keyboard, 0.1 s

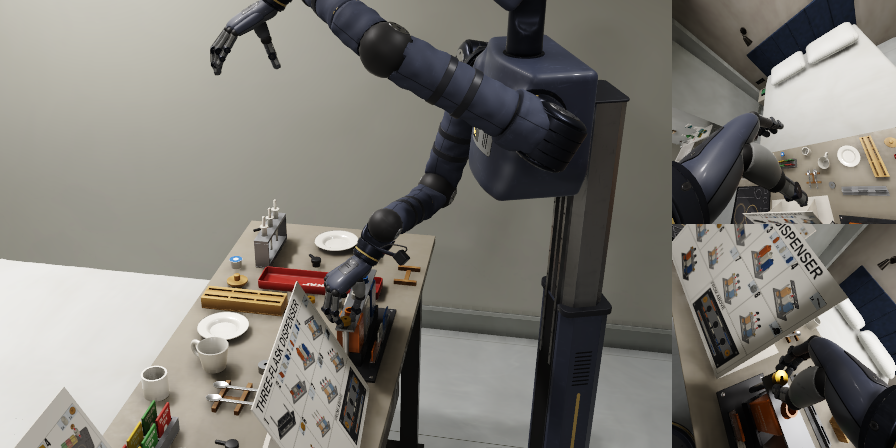R 0 1040 1624, -1 100 -1, -89 -2 -46, 17, tips 15 30 124, 23 63 125, 6 61 125, -10 43 56, -22 42 50. L -190 506 1743, 0 100 0, 99 0 13, 96, tips 15 12 123, 21 -106 124, 4 -106 125, -13 -107 122, -28 -104 102. Base. Camera 1183, -1 45 89, 100 2 0

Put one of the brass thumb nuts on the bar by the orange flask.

R> a1 e6 x15
